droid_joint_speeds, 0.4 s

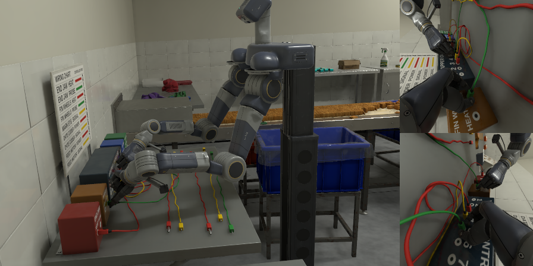R joints 0 37 -34 67 42 -47 -85, 628 55 61, 70 4 -72, -6 100 0, 8, tips 19 30 124, 15 62 126, 6 45 63, -10 43 57, -22 41 51. L joints 27 36 -4 64 54 -80 -129, 625 285 60, 69 0 -72, 0 100 0, 9, tips 18 -29 124, 17 -62 126, 7 -45 63, -10 -42 56, -22 -41 51. Torso joints 646. Base. Camera 405 1493 589, -7 -97 -25, -100 8 -5

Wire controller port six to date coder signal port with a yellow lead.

[0.09, -0.14, 0.02, 0.43, -0.34, -0.22, 0.36, 0.89, -0.003, 0.000, 0.000, 0.000, 0.000, 0.000, 0.000, -0.001, 0.014, 0.000, -0.003, 0.015, -0.002, -0.005, 0.012, 0.01, -0.23, 0.03, 0.56, -0.18, 0.03, 0.47, 0.88, -0.003, -0.003, 0.000, -0.002, 0.000, 0.000, 0.000, 0.007, 0.017, 0.000, 0.003, 0.011, -0.001, 0.005, 0.012, 0.000, -0.001, 0.000, 0.001]
